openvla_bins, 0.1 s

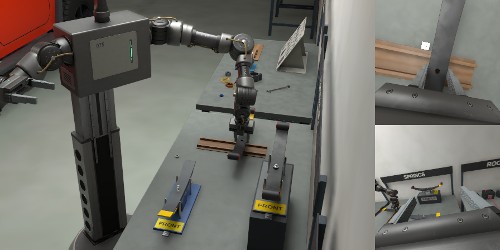R -444 -98 1398, 98 15 -12, -17 42 -89, 110. L 257 68 2165, 9 67 73, 96 14 -24, 46. Camera 1169, 0 -87 -49

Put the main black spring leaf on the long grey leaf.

128 128 128 128 128 128 255 125 113 117 128 143 136 82
